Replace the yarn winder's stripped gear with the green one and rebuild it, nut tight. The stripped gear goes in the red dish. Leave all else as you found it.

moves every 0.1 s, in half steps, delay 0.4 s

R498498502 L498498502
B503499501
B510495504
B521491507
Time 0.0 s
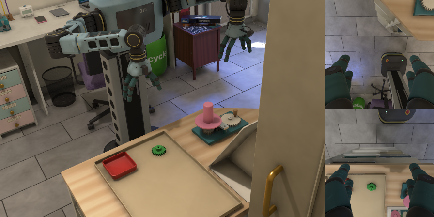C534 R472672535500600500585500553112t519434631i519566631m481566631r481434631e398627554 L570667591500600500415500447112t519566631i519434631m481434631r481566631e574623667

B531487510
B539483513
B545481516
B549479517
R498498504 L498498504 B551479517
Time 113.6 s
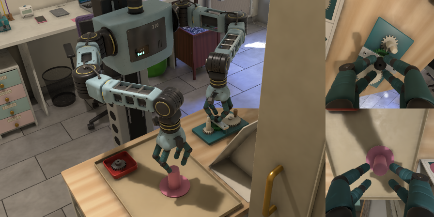C534 R497686449500600500584500555036t519474631i519526631m481526631r481474631e434635494 L542695519500600500407501537012t518514631i519486631m481486631r481514631e569635591

L500498502500366500500
L500498502500364500500e494492494
L500498502500364500500
L500498502500364500500
L500498504500364500500
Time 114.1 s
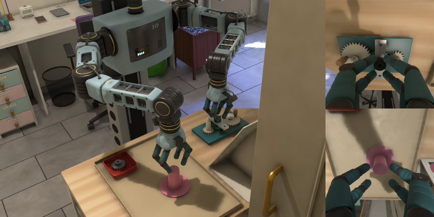C534 R497686449500600500584500555036t519474631i519526631m481526631r481474631e434635494 L542695519500600500416500446012t518514631i519486631m481486631r481514631e569636591

L500500504500364500500
L500500504500364500500
L500498502500366500500
L500498502500366500500
L500498502500364500500
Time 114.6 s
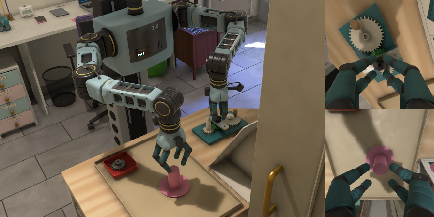C534 R497686449500600500584500555036t519474631i519526631m481526631r481474631e434635494 L542695519500600500514500401012t518514631i519486631m481486631r481514631e569634591

L500500504500364500500
L500500504500364500500
L500500502500370500500
L500508502498394500500
L500516502498426500500
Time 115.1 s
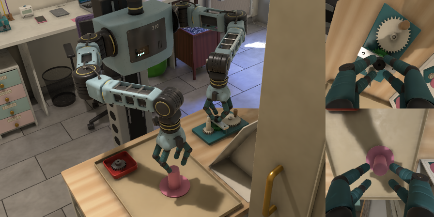C534 R497686449500600500584500555036t519474631i519526631m481526631r481474631e434635494 L542695519500600500593500463012t518514631i519486631m481486631r481514631e569634591

L502514504500460500500
hold
L500502504
hold
hold
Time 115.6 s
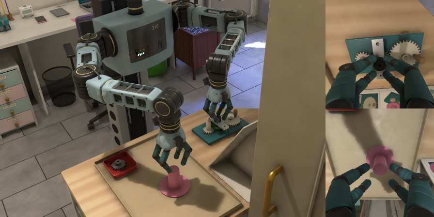C534 R497686449500600500584500555036t519474631i519526631m481526631r481474631e434635494 L542696519500600500590500544012t518514631i519486631m481486631r481514631e569634591

L500498502t500494500i500506500m500505500r500495500
hold
Lt500494500m500505500r500495500
Lt500499499i500500499m500505500r500494500
Lt500500499m500505500r500494500
Lt500497498i500504498m500502499r500498499
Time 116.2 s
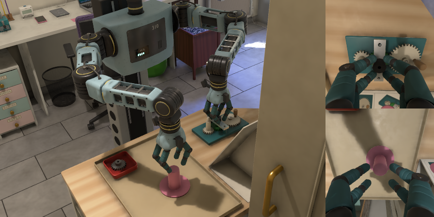C534 R497686449500600500584500555036t519474631i519526631m481526631r481474631e434635494 L542697519500600500584500555012t518514631i519486631m481486631r481514631e569635591

Lt500493498i500511497m500505498r500496498
Lt500492498i500512496m500508496r500493496
L500498502498506500500
L502498502498544500500t500493498i500511496m500508496r500491496
L502498502500588500500t500493497i500511495m500510495r500490495
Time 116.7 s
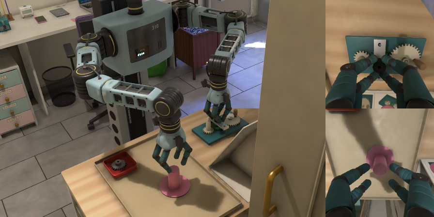C534 R497686449500600500584500555036t519474631i519526631m481526631r481474631e434635494 L542697519500600500584500554006t518511631i519488631m481492632r481507632e569635591

L502498502500618500500t500493497i500513495m500511495r500489495
L500498502500630500500t499493497
L500498502500632500500
L500498502500634500500i500513494
L500498502500634500500
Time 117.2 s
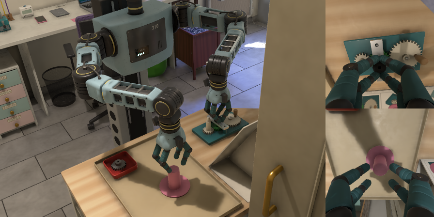C534 R497686449500600500584500555036t519474631i519526631m481526631r481474631e434635494 L542697519500600500591500542000t519506631i519492631m481494631r481506631e569635591

L502498504500632500500
L502498504500632500500
L502498504500632500500
L502498504498632500500
L502498504498632500500e500496500
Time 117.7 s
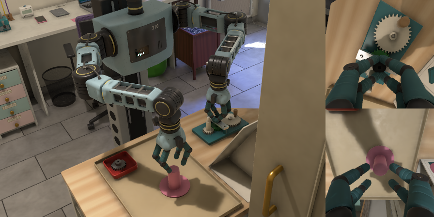C534 R497686449500600500584500555036t519474631i519526631m481526631r481474631e434635494 L542697519500600501578501438000t519505630i519493631m481497629r481503630e569636591

L502498502500634500500
L502498502500634500500
L504498502500632500500
L504498502498632500500
L504498502500632500500
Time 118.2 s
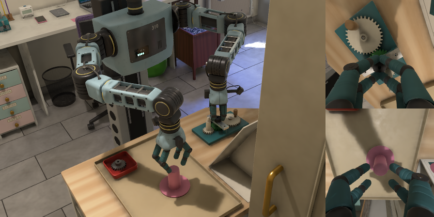C534 R497686449500600500584500555036t519474631i519526631m481526631r481474631e434635494 L542697519500600501489501401000t519505631i519493631m481497629r481503630e569636591

L502498502500632500500
L502498502500634500500
L502498502500634502500
L502498502500634502500t500493497r500490495
L500498502500632500500
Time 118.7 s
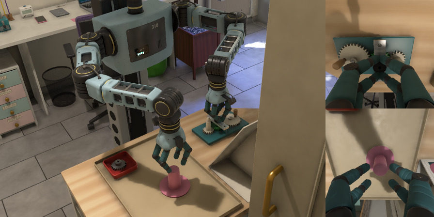C534 R497686449500600500584500555036t519474631i519526631m481526631r481474631e435635494 L542698520501600500409501458000t519505630i519494631m481497629r481504630e569636591

L500498502500632500500
L500496502500632500500
L500496502500632500500
L500496502500626500500
L500498504500588500500
